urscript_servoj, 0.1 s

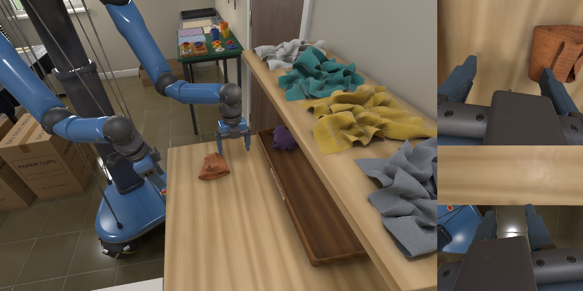R joints -24 27 81 11 -97 -45, 561 50 104, 8 25 -97, 95 -31 0, 44. L joints 16 25 79 3 -101 -41, 577 344 70, 6 -3 -100, -44 -90 0, 94. Torso joints 682. Base. Camera 1118 -66 668, -64 41 -65, 59 80 -8
servoj([-0.4250, 0.4647, 1.4142, 0.1997, -1.6990, -0.7899]) # right
rq_move(136) # right
servoj([0.2726, 0.4299, 1.3854, 0.0464, -1.7659, -0.7155]) # left
rq_move(1) # left
set_torso([0.682])
set_base([0.000, 0.000, 0.0000])

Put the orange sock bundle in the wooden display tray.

servoj([0.2586, 0.4651, 1.2899, 0.0452, -1.6999, -0.7045]) # left
set_base([0.000, 0.000, 0.0002])
